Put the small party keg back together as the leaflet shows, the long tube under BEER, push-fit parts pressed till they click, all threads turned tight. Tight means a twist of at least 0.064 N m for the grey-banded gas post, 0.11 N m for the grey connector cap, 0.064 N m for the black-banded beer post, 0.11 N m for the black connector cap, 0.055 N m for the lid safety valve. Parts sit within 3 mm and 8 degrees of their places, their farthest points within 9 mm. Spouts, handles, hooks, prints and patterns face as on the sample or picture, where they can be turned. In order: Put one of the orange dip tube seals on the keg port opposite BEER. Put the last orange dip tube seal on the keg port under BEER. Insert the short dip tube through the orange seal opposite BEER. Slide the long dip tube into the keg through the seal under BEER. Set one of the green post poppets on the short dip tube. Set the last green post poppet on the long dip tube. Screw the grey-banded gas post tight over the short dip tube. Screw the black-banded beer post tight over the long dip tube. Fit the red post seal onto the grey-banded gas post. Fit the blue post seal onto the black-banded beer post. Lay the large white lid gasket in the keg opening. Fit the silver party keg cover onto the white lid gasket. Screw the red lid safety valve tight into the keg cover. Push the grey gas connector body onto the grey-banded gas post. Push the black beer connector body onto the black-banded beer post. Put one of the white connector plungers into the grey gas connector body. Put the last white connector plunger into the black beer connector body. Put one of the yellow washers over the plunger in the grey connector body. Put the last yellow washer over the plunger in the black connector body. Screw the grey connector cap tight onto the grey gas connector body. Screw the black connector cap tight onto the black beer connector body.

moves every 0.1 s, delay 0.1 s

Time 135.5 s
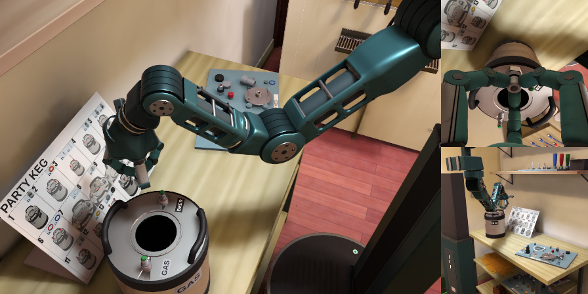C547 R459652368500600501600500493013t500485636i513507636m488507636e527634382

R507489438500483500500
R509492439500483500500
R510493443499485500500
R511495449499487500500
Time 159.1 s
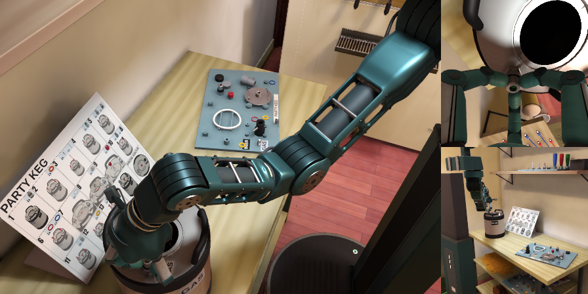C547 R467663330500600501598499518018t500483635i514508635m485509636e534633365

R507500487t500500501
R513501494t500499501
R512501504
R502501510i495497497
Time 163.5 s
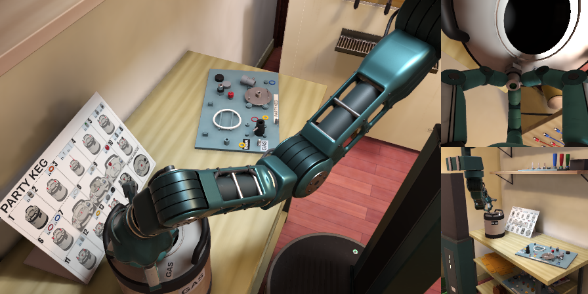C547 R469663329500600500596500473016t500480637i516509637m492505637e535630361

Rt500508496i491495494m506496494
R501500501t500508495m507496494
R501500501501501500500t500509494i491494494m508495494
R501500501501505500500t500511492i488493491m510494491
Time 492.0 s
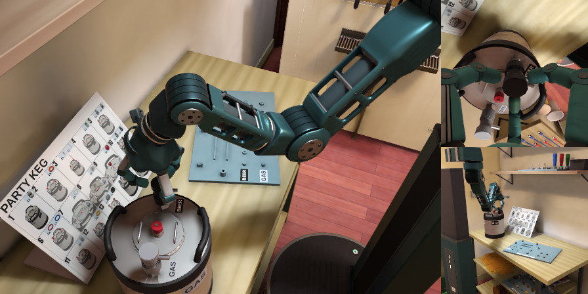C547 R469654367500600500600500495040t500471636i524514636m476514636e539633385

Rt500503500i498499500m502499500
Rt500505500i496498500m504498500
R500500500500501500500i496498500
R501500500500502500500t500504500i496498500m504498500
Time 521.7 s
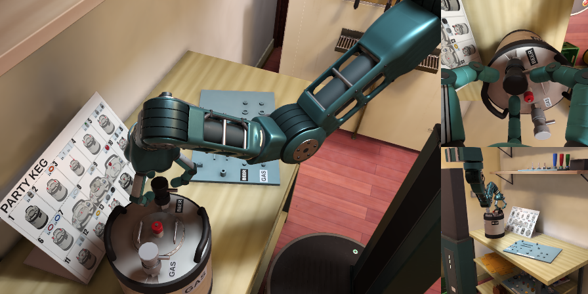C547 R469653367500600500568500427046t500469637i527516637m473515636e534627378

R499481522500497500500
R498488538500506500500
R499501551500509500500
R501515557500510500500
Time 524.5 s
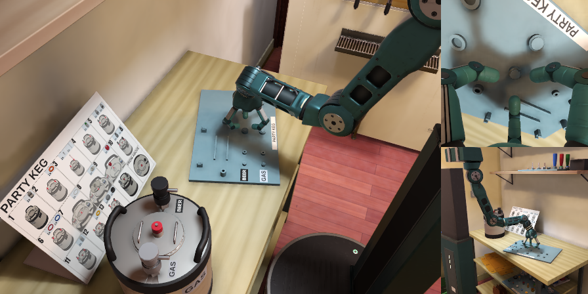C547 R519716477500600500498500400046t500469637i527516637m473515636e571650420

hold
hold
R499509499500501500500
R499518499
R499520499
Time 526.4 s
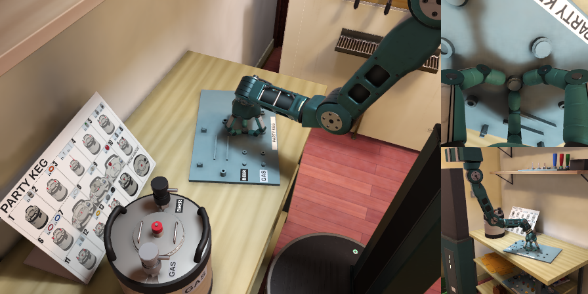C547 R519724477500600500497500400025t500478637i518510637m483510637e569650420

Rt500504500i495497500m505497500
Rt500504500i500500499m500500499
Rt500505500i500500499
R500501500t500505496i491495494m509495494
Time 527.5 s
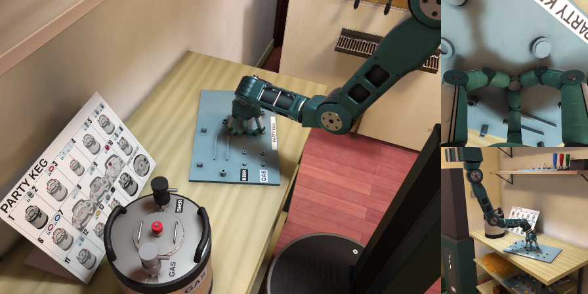C547 R519724477500600500498500400017t500484636i515509637m486508637e569650420

R501500503
R500500503
R501500507500501499500
R502500512
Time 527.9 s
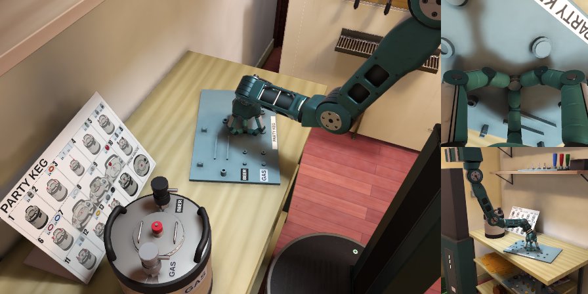C547 R519724478500600500497500400017t500484636i515509637m486508637e569649421

R503500518
R503500521
R503500523500501500500
R504500523
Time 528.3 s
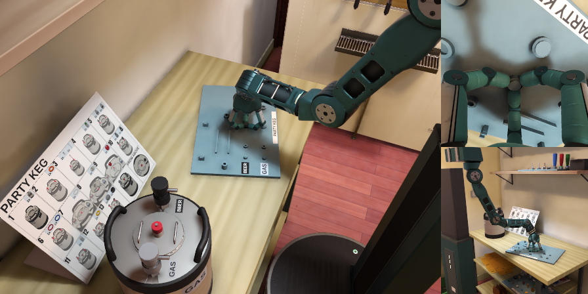C547 R520724486501600499497499400017t500484636i515509637m486508637e566647426

R504500523500502500500
R504500523
R504500524
R504500524501501500500t500513489i478489481m522489482
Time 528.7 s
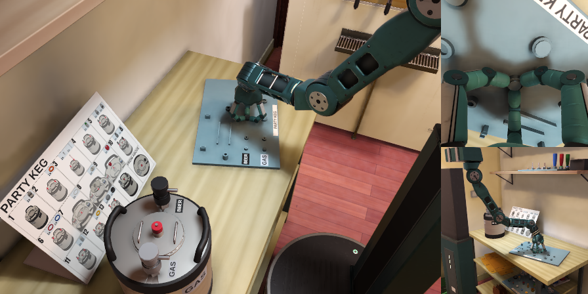C547 R522724495501600499495499400017t500484636i515509637m486508637e563644433

R504500523i478489481m522489482
R503500522500501500500i478489481m522489482
R503500519500501500500i478489482m522489483
R502500514i478489482m522489483
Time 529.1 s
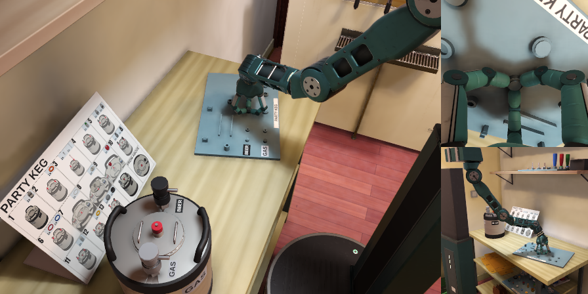C547 R523724504500600499494499400017t500484636i515509637m486508636e560639441

R502500508i478489482m522489483
R501500504i478489481m522489482
Ri478489481m522489482
Ri478489482m522490483
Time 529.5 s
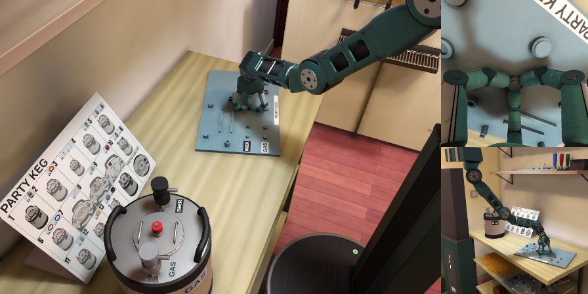C547 R523724506500600500494500400017t500484636i515509637m486508637e560638443

Ri478489482m522490483
R500500500500501500500i478489481m522490482
Ri478489481m522490482
Ri478489481m522490482
Rt500510492i482491487m517492488
R500500500t500504497i493497496m506497496
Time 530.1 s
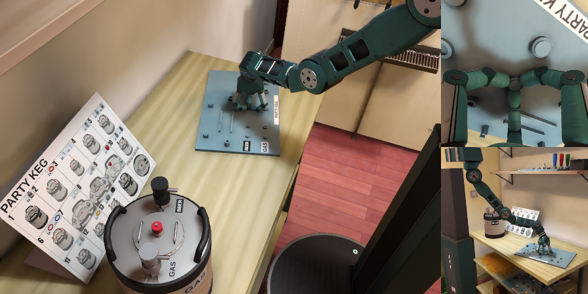C547 R523723506500600499493499400017t500483636i515509637m486508637e560638443

Rt500499500i500500501m500500501
Rt500498500i501501500m499501500
Rt500498500i502501500m498501500
Rt500498499i502501499m498501499
Rt500495500i505503500m494503500
Ri505503500m494503500
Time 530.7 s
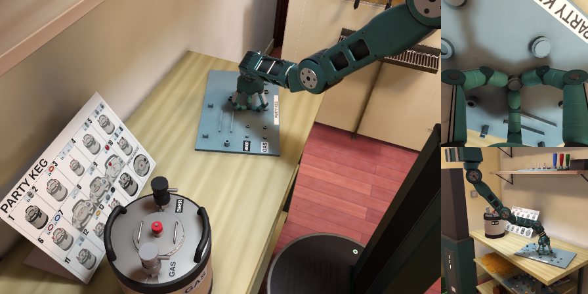C547 R523724506500600499493500400025t500479636i518511637m483510637e560638443

Ri503502500
Rt500498500
Rt500499500
hold
R500498500
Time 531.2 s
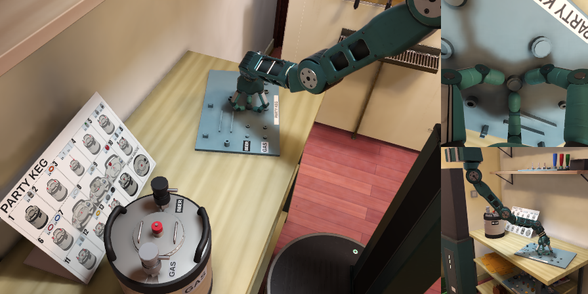C547 R523724506500600500493500400033t500476636i521512637m479512637e560638443

R500490500
R500479500
R499468500
R500463499
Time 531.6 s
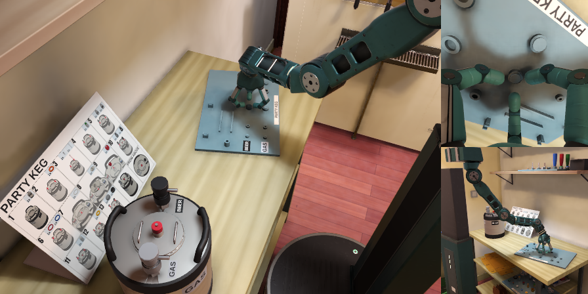C547 R523716506500600500493500400033t500476636i521512637m479512637e562640440

R500464499
R500469500
R500482500
R500493500
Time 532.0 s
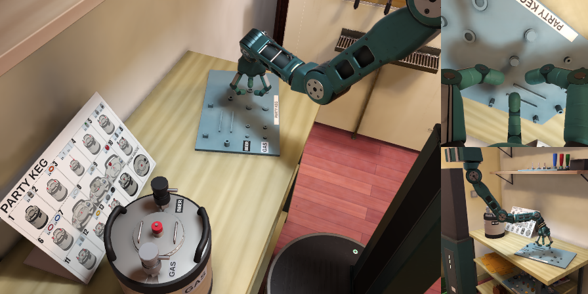C547 R523704506500600500493500400033t500476636i521512637m479512637e564642438

hold
hold
hold
hold
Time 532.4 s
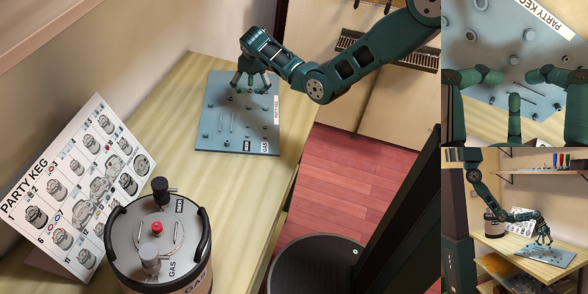C547 R523703506500600500493500400033t500476636i521512637m479512637e563642438

hold
hold
hold
hold
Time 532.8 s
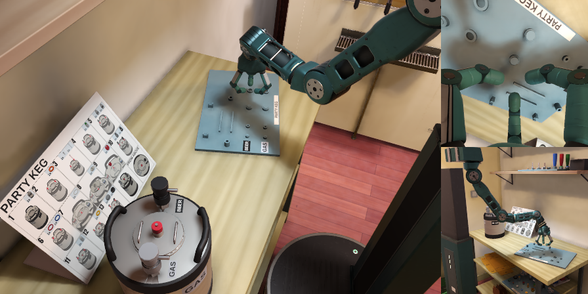C547 R523703506500600500493500400033t500476636i521512637m479512637e563642438

done
